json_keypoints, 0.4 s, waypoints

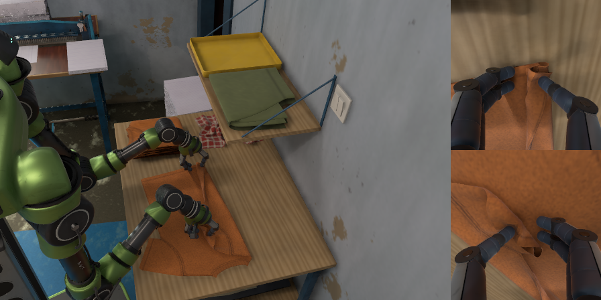R 493 -162 869, 19 -1 -98, -80 58 -16, 30, tips 0 -24 146, 12 23 147, -12 23 147. L 629 142 863, 18 -4 -98, 90 -39 18, 32, tips 0 26 146, 12 -23 146, -12 -23 147. Base. Camera 78 -849 2057, 41 59 -70, 85 -52 6
{"right": {"points": [470.0, -161.6, 987.1, 512.8, -176.8, 873.3, 473.0, -147.9, 865.4], "thumb": [0.0, -24.1, 145.6], "index": [11.5, 22.8, 146.5], "middle": [-11.5, 22.8, 146.7]}, "left": {"points": [606.5, 146.7, 980.8, 652.2, 132.2, 867.8, 605.2, 152.6, 858.2], "thumb": [0.0, 26.1, 145.9], "index": [11.5, -23.2, 146.4], "middle": [-11.5, -23.0, 146.6]}, "base": [0.0, 0.0, 0.000]}

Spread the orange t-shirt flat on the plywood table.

{"right": {"points": [473.6, -156.6, 989.4, 511.5, -175.6, 873.1, 462.0, -141.8, 867.1], "thumb": [0.0, -29.3, 145.7], "index": [11.5, 28.1, 146.6], "middle": [-11.5, 28.1, 146.8]}, "left": {"points": [610.4, 147.2, 984.3, 650.9, 132.0, 868.2, 595.2, 156.9, 861.7], "thumb": [0.0, 29.3, 145.7], "index": [11.5, -27.7, 146.5], "middle": [-11.5, -29.5, 146.5]}}
